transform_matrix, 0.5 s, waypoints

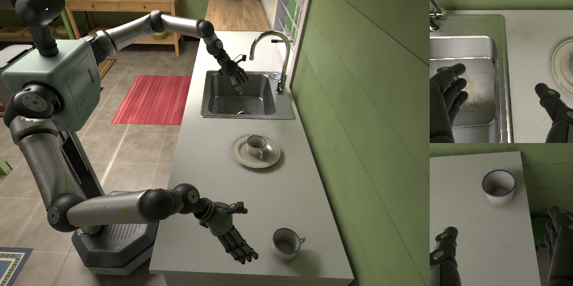R 749 -474 110, 71 2 -70, 3 -100 0, 126, tips 0 -75 145, 23 74 147, 0 74 147, -23 74 147. L 763 268 172, 59 -7 -81, -12 -99 0, 101, tips 0 60 145, 23 -59 147, 0 -59 147, -23 -58 147. Camera 675 -858 815, -3 74 -67, 100 4 0
right matrix: 0.703 0.027 0.710 0.749 0.021 -1.000 0.017 -0.474 0.711 0.003 -0.704 0.110; gripper: 0.126; thumb: 0.000 -0.075 0.145; index: 0.023 0.074 0.147; middle: 0.000 0.074 0.147; ring: -0.023 0.074 0.147
left matrix: 0.801 -0.116 0.587 0.763 -0.092 -0.993 -0.070 0.268 0.591 0.002 -0.807 0.172; gripper: 0.101; thumb: 0.000 0.060 0.145; index: 0.023 -0.059 0.147; middle: 0.000 -0.059 0.147; ring: -0.023 -0.058 0.147

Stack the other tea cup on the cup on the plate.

right matrix: 0.700 0.021 0.714 0.831 0.014 -1.000 0.015 -0.473 0.714 -0.001 -0.700 0.109
left thumb: 0.000 0.061 0.145; index: 0.023 -0.058 0.146; middle: 0.000 -0.059 0.146; ring: -0.023 -0.059 0.146
